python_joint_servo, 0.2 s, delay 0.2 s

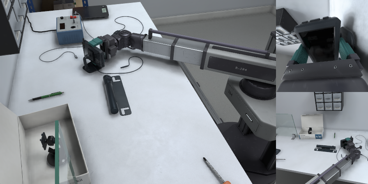R joints 36 121 121 90 -65 0, 731 -283 71, 87 49 0, 0 0 -100, 86. Torso joints 352. Camera 768 732 709, -17 -73 -66, -97 23 0
arm.servo_j([0.621, 0.121, 0.121, 1.567, -1.138, -0.001])
arm.gripper.move(0.086)
torso.move(0.352)

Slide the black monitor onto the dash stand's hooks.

arm.servo_j([0.621, 0.121, 0.121, 1.570, -1.138, -0.005])
arm.gripper.move(0.076)
torso.move(0.349)
